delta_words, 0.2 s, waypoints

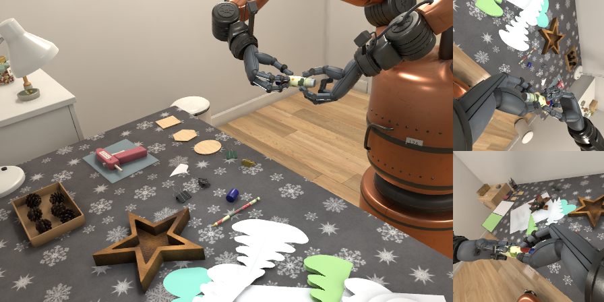R 98 335 849, 89 32 -31, -43 44 -78, 11, tips 12 26 104, 19 46 104, 4 54 106, -9 36 47. L 141 338 827, -84 0 54, 17 -95 26, 18, tips 13 -27 104, 20 -56 105, 5 -59 105, -9 -34 55. Camera 642, -5 51 86, 100 10 0

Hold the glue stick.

R right 0 close 1t500499500i500501500m500501500r500499500 L right 0 close 17t502482493i499509497m500510496r500500497
